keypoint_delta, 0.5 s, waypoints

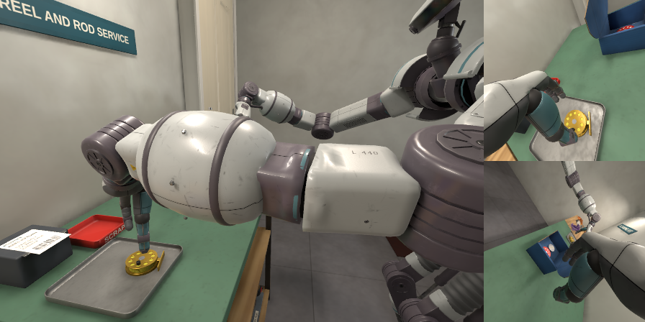R -29 192 1098, -37 92 -13, 2 -13 -99, 69, tips 21 13 153, 30 103 154, 6 103 155. L -239 301 496, -1 100 1, 52 1 -85, 87, tips 22 -4 154, 30 -112 155, 5 -111 155. Base. Camera 1211, 0 27 96, 100 1 0

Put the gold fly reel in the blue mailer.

R500500500500501504500500496t500501500i500500500m500500500 L501562496502499496497499503t500500500i500500500m500500500 B500500500
